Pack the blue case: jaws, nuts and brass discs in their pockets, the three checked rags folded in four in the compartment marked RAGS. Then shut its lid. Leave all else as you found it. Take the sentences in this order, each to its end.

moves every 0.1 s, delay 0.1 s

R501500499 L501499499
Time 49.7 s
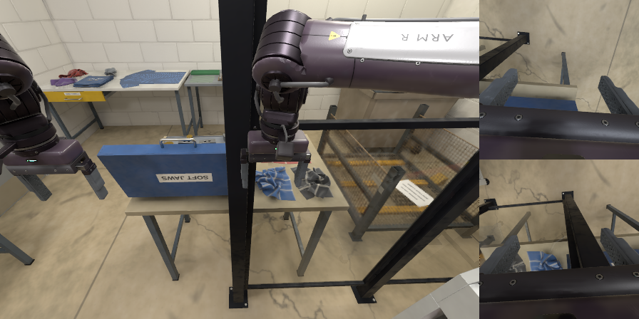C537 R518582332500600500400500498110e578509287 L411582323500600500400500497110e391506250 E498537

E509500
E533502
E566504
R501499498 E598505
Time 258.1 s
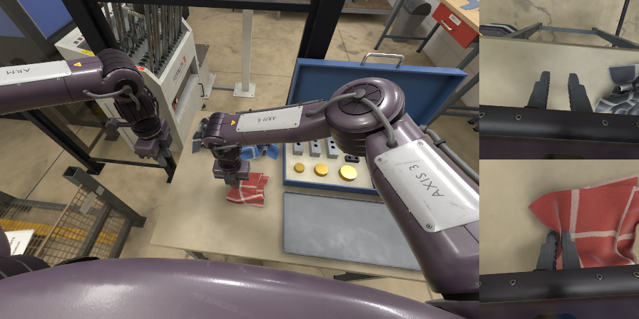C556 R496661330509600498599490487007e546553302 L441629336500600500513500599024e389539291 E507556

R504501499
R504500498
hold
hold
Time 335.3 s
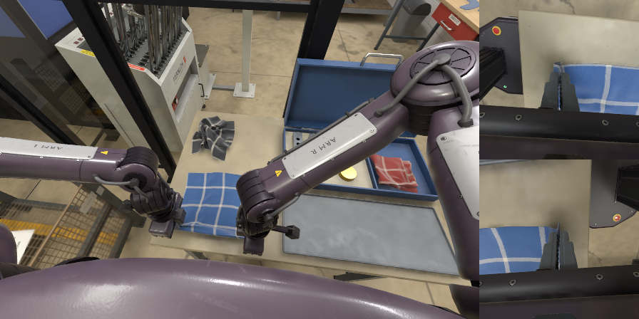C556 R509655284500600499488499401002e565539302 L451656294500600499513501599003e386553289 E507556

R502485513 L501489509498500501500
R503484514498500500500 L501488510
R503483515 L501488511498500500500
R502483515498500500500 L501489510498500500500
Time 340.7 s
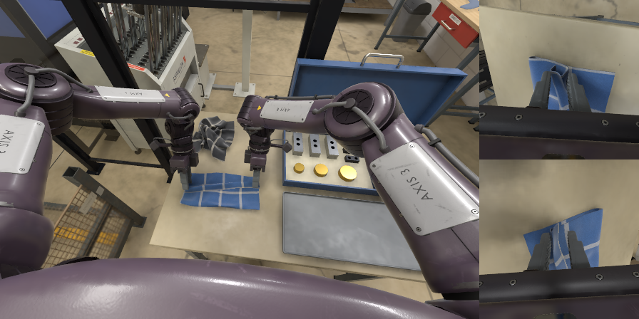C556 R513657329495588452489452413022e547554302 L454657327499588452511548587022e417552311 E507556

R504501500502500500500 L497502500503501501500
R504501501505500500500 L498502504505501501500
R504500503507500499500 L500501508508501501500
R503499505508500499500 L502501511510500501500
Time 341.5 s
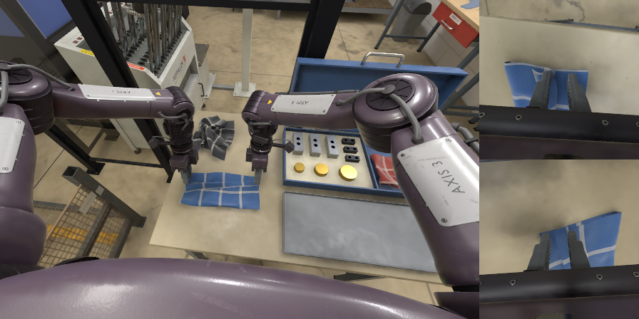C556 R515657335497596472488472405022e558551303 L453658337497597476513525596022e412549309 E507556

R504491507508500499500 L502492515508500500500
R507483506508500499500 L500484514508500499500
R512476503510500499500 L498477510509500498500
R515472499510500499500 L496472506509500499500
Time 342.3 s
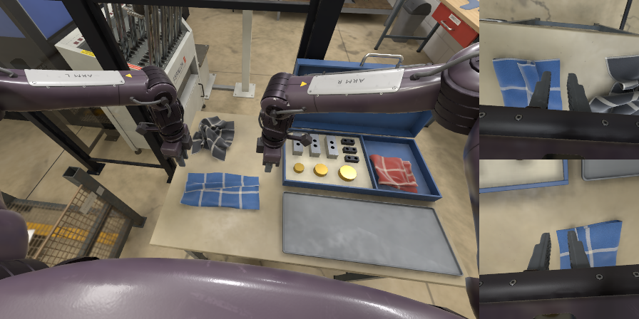C556 R524640338500600498488498401022e577536299 L451641345499600498513502599022e400540302 E507556

R505491499502500500500 L498491500502500500500e498497498
R503495499 L499496499
hold
hold
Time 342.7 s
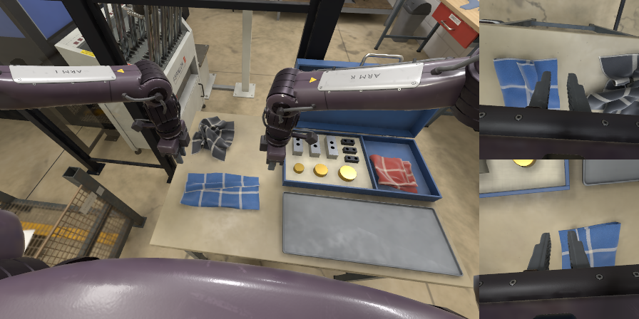C556 R525638337500600500488500401022e579534298 L450639345499600500513500599022e399539301 E507556

hold
R501500499501500500500
R501500499501500500503 L501499498500500500504
R498502498501500500500 L502501496501499500500
R495504497502500500513 L503503492502498499514
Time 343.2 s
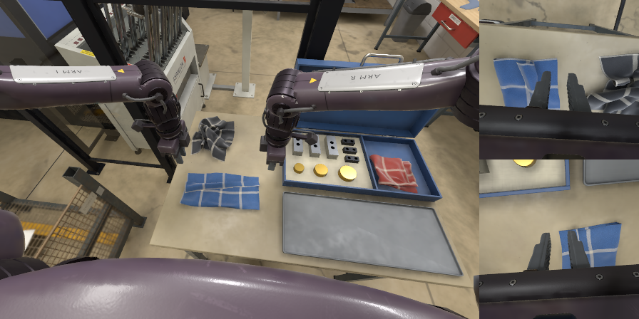C556 R525638337501600501488501401022e579535298 L450639345499600500513500599022e399540301 E507556

R490508495503500500500 L505507487503497499500
R485512495504500500527 L507511482505496499517
R479518493506500500500e484509506 L509515477506494499500
R476521493507500499513 L510517474507492498513
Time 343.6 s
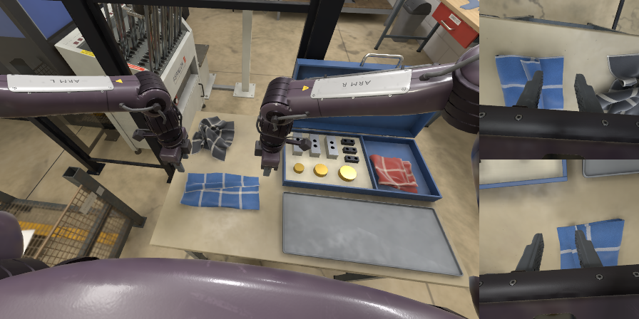C556 R519643336501600506488506401051e574538300 L453644339501600506507494600051e395543298 E507556

R479522494507500499500 L509520476506493498500
R484522495506500500500 L507520481505495499500
R491519497 L505517489503497500500
R498515499501500500500 L504514496
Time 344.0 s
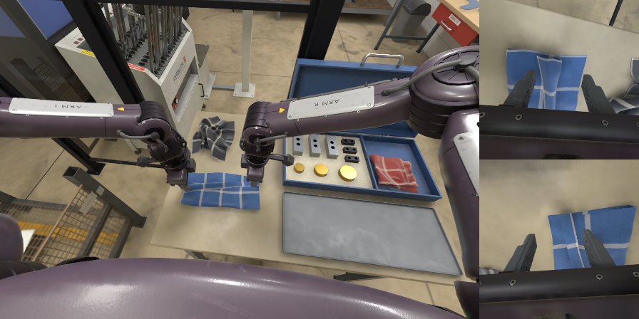C556 R511653334502599515488515402062e568544302 L456652330502599514498486599062e395548298 E507556

R500512500 L502512498e505504504
R500510499 L500510499e504502504
R501508499 L500508500
R501506499 L501507499
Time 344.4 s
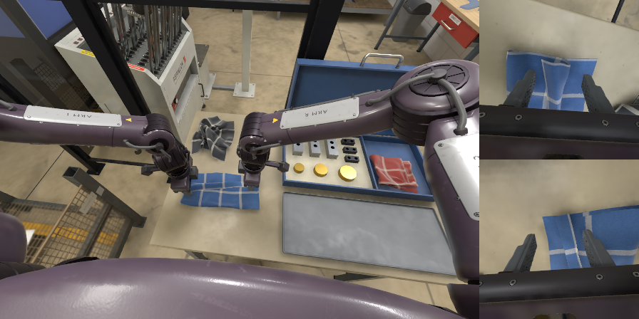C556 R510658334502599515488515402062e566547302 L456658329502599515497485599062e396550299 E507556

R501504499 L501504499
R501502499 L501502499
hold
hold
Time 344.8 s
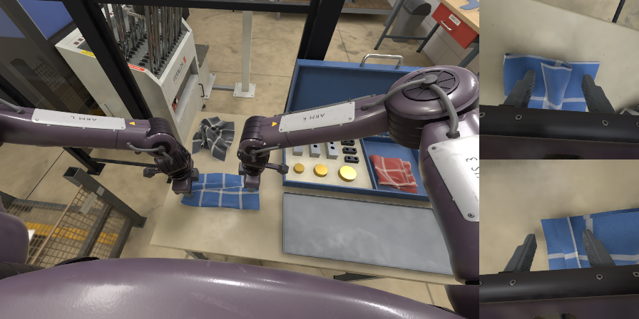C556 R510660334502599515488515402062e566548302 L456660329502599515497485599062e396551299 E507556

hold
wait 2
R500500500
hold
hold
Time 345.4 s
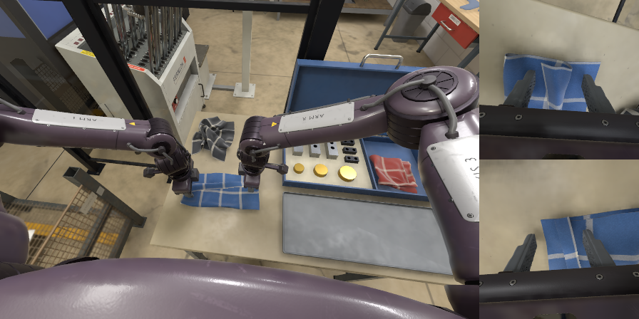C556 R510661334502599515488515402062e566548302 L456660329502599515497485599062e396551299 E507556

hold
R501499500 L501499501
R501499502 L501499502
R501499504 L501499503
R501499504 L501499505
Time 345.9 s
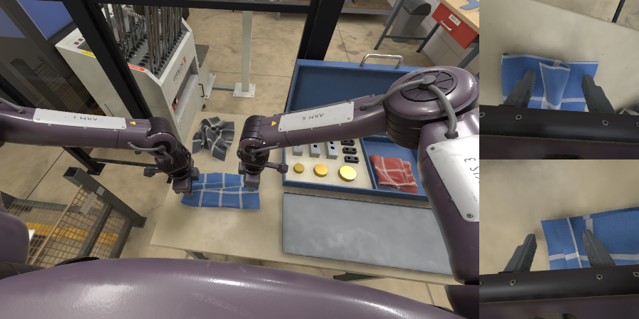C556 R510660336502599515488515402062e565549302 L457660331502599515497485599063e396551300 E507556

R502498505 L501497507
R502497506 L501495507501500499500
R502496505 L502493506
R501496503 L501491505500500500500
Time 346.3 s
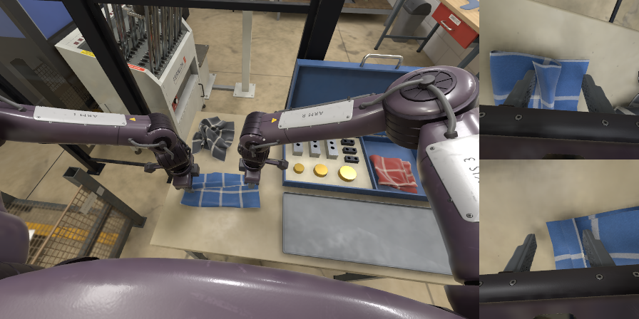C556 R511660338502599515488515402062e565548302 L457659334503599515497485599062e396550300 E507556

R501496503 L501490505
R501497503 L502491506
R502497503 L502492508
R502497503 L502493509
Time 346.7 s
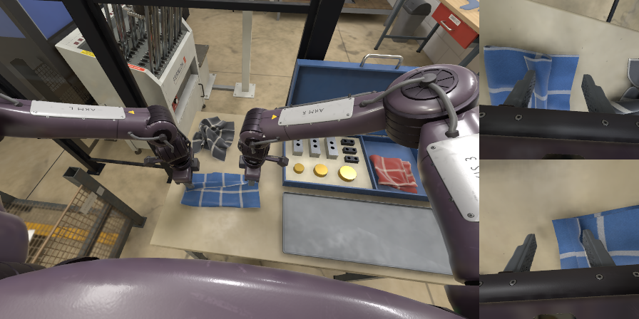C556 R511658340502599515488515402062e565548302 L457655337502599515497485599062e397549300 E507556

R502498504 L502496509
R501499504 L502499508
R501500504 L502501509
R502501504 L502503509
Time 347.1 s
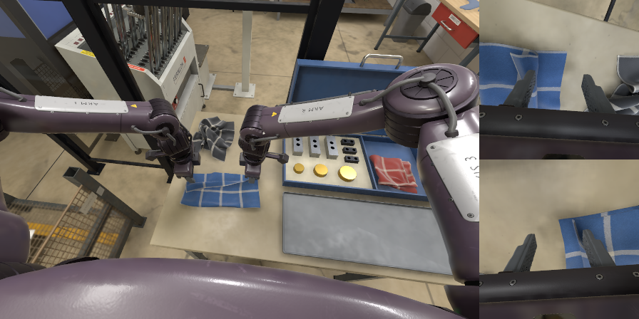C556 R511658342502599515488515402062e565548302 L458655342502599515497485599062e399548302 E507556

R502502503 L502504508
R501502503 L502505507
R501501502 L502506506
R501501501 L501506504e507502505
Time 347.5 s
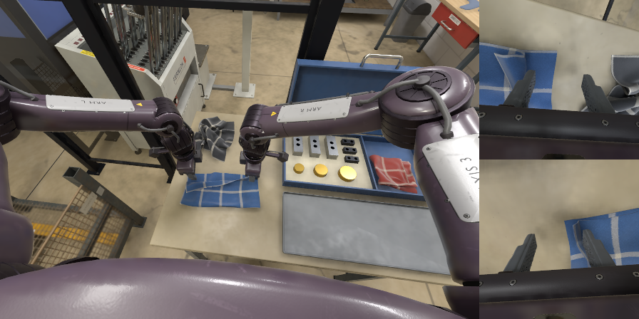C556 R511659344502599515488515402062e564549302 L458657345502599515497485599062e401550303 E507556

R501501501e497500500 L501505502e506499504
L501503502e505501504
R501499500 L501501501
R501501499 L500501500
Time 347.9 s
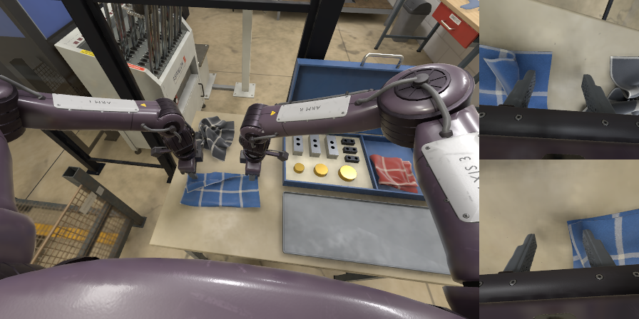C556 R512659345502599515488515402062e563548302 L458659346502599515497485599062e403550304 E507556

hold
hold
hold
L502497498
L503494497
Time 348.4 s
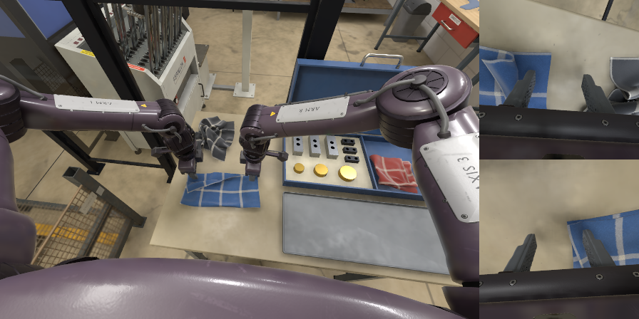C556 R512660345502599515488515402062e563548303 L459659347502599515497485599062e403550304 E507556

L505490496
R501499499500501501500 L507486495
L509482493500500501500
L511481491
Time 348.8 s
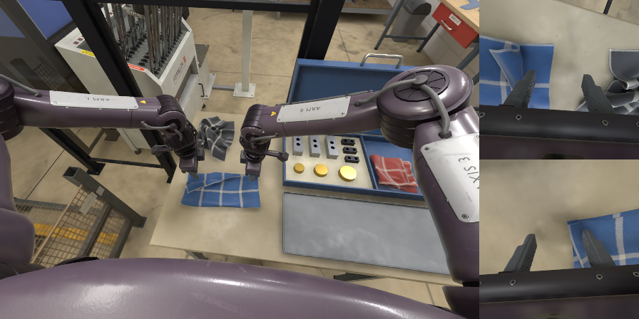C556 R512660345501599515487515402062e564548302 L461653345502599515497485599062e403547304 E507556

R501500499 L516487488
L519494483
L520498481
L521500482
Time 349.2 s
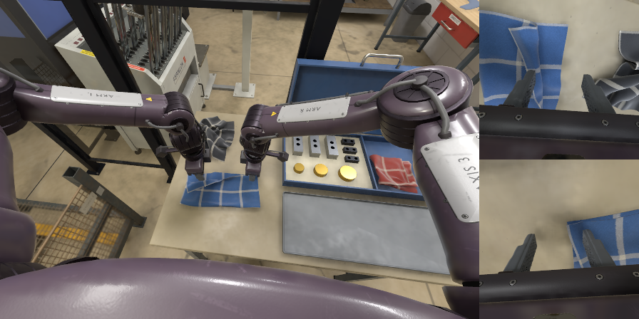C556 R512660345501599515487515402062e563548303 L469650339502599515497485599062e406547306 E507556

L520503483e516502509
R500500498 L518507485
L512512489
R501500499 L506515494
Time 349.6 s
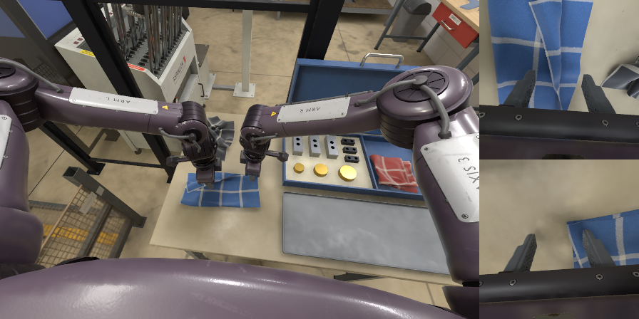C556 R511660345501599515487515402062e563549303 L476653333501599515497485599062e411548309 E507556

L503515497
L503512498
L502508499
L501504499
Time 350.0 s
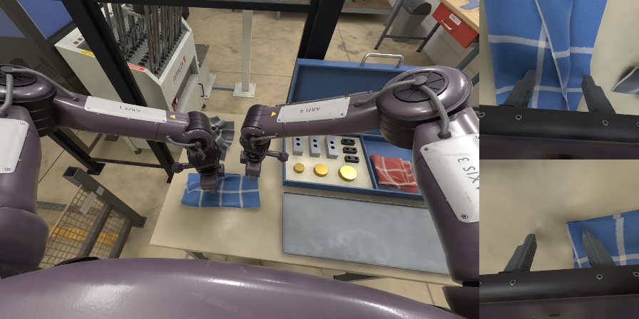C556 R512660345501599515487515402062e563549302 L477659332501599515497485599062e413552310 E507556

L501502498
hold
hold
hold
L500499501
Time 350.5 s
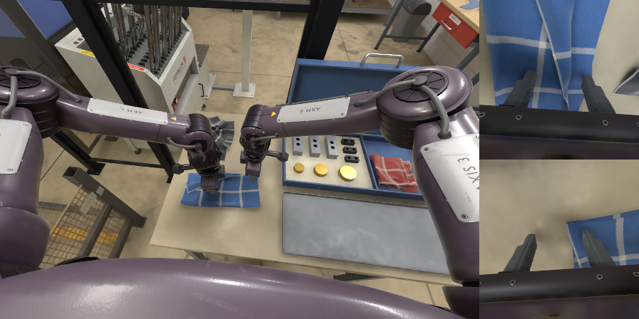C556 R512660345501599515487515402062e563549303 L477660332502599515497485599062e413552310 E507556

L500499502
L500499504
L500499506
L500499508
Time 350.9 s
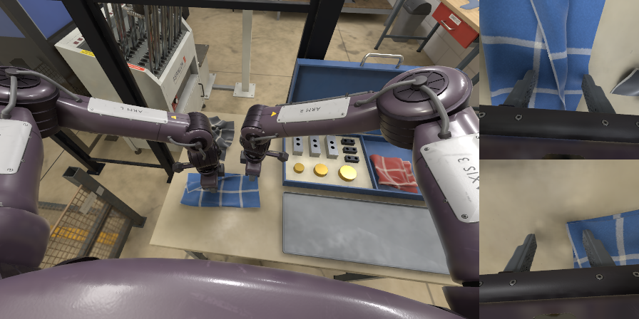C556 R512660345501599515487515402062e563549303 L477659334502599515497485599062e413552310 E507556

L499499509
L499499510
L499498511
L499498511
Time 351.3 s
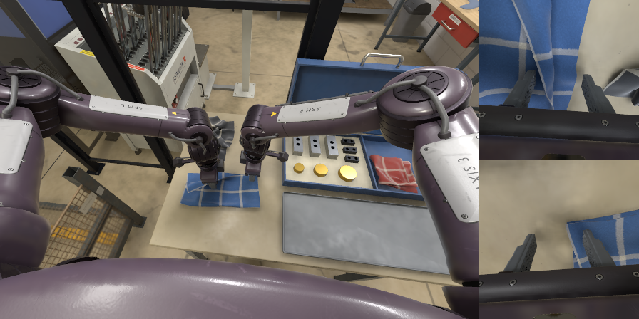C556 R512660345501599515487515402062e563549303 L476659339502599515497485599062e414552310 E507556

L498499510e503497502
L495499509
L493499507
L491499506
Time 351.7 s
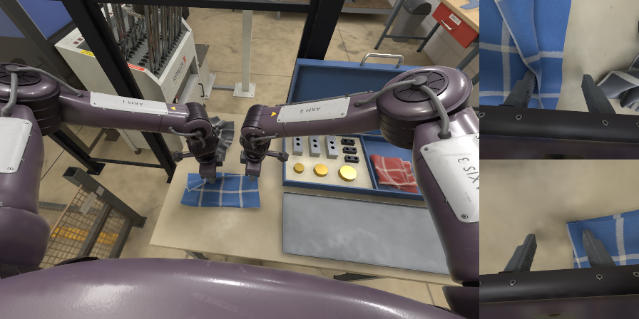C556 R511660345501599515487515402062e563549302 L474659343502599515497485599062e414551310 E507556

L490499504
L490499503
L489499503
L489499503
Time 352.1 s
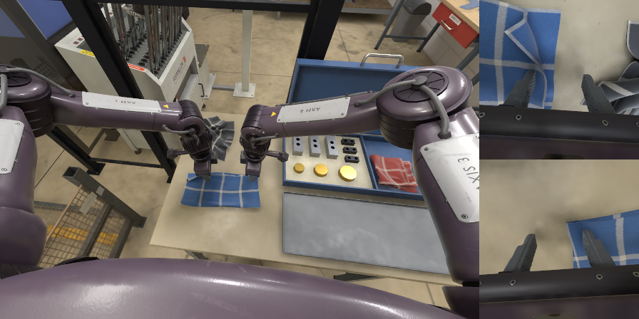C556 R512660345501599515487515402062e563549302 L469659346502599515497485599062e410551309 E507556

L490499503
L489499502
L489499501
L489499500
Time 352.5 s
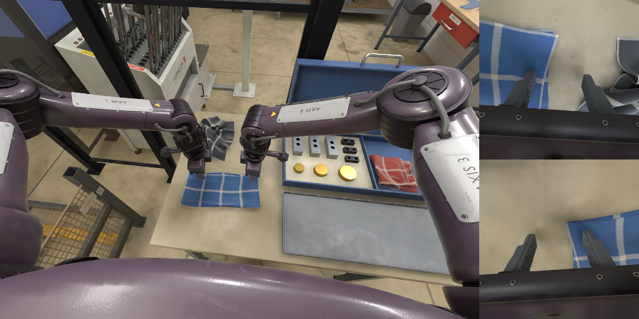C556 R512660345501599515487515402062e563549302 L464659347502599515497485599062e407551307 E507556

L489499500
L489500500
L489500500
L490499500
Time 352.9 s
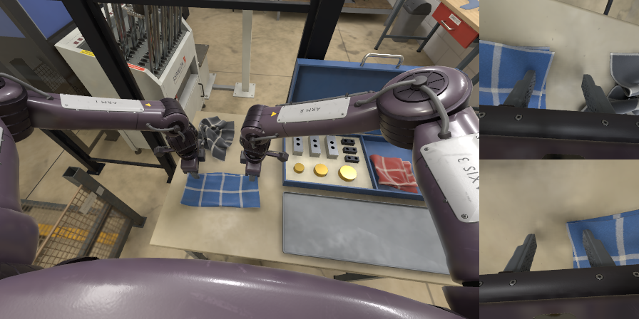C556 R512660345501599515487515402062e563549303 L459659348502599515497485599062e404550305 E507556

L492499500e497498499
L494499500e499498500
L495499500e499500500
L496499500e500500500
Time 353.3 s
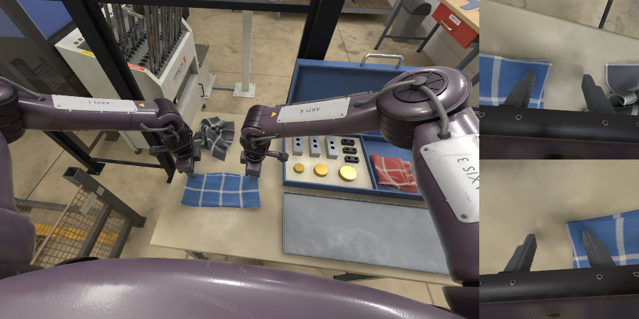C556 R512660345501599515487515402062e563549303 L455659348502599515497485599062e402550304 E507556

L497499499
hold
hold
hold
R501495498500500500503 L501495498500500500496
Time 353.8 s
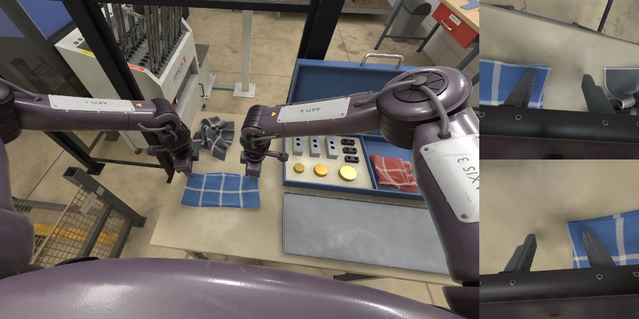C556 R512660345501599515487515402062e564549303 L454660348502599515497485599062e401550303 E507556

R502489497500500500493 L501490497500500499488
R506481494 L500484493
R510477492500498499491 L500482489500502500487
R511481492500493499500 L501487491500507501500
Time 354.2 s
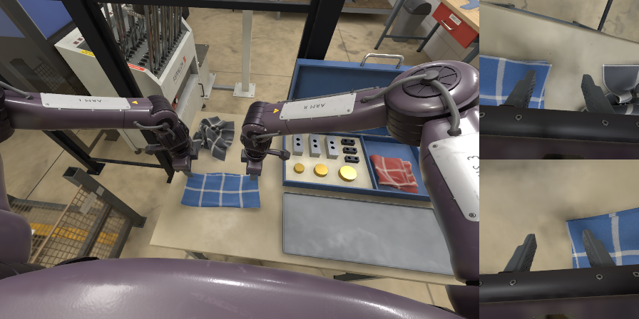C556 R513654343502599515488515402065e568544302 L454655346503599515498485599049e398547301 E507556

R513488492499487499487 L501494494499513501500
R515492492498484499500 L501498496499516501500
R516492492498484499500 L500498496500517501497
R517492490499484499500e512488495 L500498494500517501507
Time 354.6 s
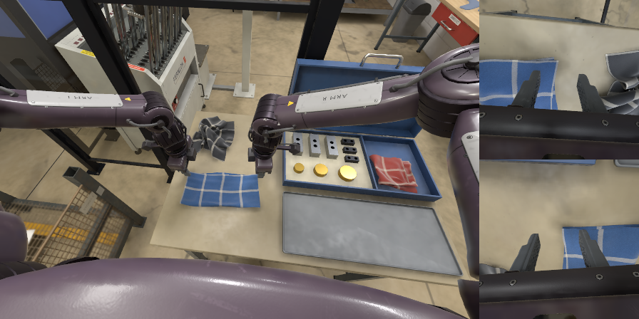C556 R519649340501599513508513401052e574538300 L454652344504599513518486597046e397546300 E507556

R518492490499484499500e512486494 L500498493499517502500
R519493490498484499500 L501499493499517502500
R519493490498484499496 L501499494499517501500
R518493490499484499500 L501499494499517501500e497503498
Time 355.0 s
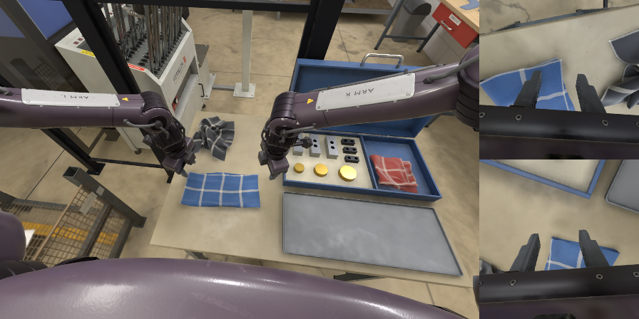C556 R527646337499599511532511406052e580532297 L454652342505599511543488589046e397544300 E507556

R518493490499484499495e516495492 L500498493500517501497e497506498
R518492490498484499505e519500492 L500499492500517501507e498504499
R518492490498484499500e520502492 L501499493500517501500
R519494490499484499500e517499491 L501500493499517502500
